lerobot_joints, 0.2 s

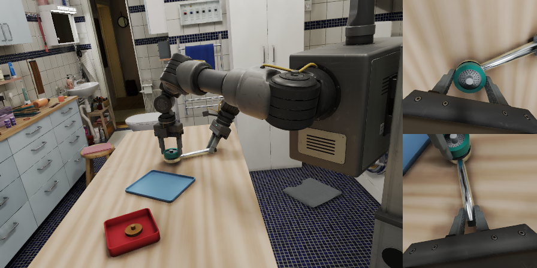R joints 71 10 -73 76 -65 -17 -103, 611 40 18, 22 48 -85, 91 -41 0, 21. L joints 99 4 -131 47 -65 33 -104, 679 190 42, 0 1 -100, -88 -47 -1, 67. Torso joints 719. Base. Camera -274 780 506, 74 -58 -34, -65 -76 -10
{"right_j1.pos": 71.3, "right_j2.pos": 10.3, "right_j3.pos": -72.7, "right_j4.pos": 76.1, "right_j5.pos": -65.0, "right_j6.pos": -17.4, "right_j7.pos": -102.7, "right_grip.pos": 19, "left_j1.pos": 98.9, "left_j2.pos": 3.6, "left_j3.pos": -130.6, "left_j4.pos": 47.1, "left_j5.pos": -64.9, "left_j6.pos": 32.7, "left_j7.pos": -104.5, "left_grip.pos": 61, "t1.pos": 718.5, "forward.pos": 0.0, "left.pos": 0.0, "turn_left.pos": 0.0}

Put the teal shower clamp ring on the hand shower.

{"right_j1.pos": 71.5, "right_j2.pos": 10.2, "right_j3.pos": -72.7, "right_j4.pos": 75.9, "right_j5.pos": -65.3, "right_j6.pos": -17.2, "right_j7.pos": -102.7, "right_grip.pos": 14, "left_j1.pos": 99.1, "left_j2.pos": 3.5, "left_j3.pos": -131.5, "left_j4.pos": 47.5, "left_j5.pos": -64.3, "left_j6.pos": 32.6, "left_j7.pos": -129.4, "left_grip.pos": 52, "t1.pos": 718.5, "forward.pos": 0.0, "left.pos": 0.0, "turn_left.pos": 0.0}
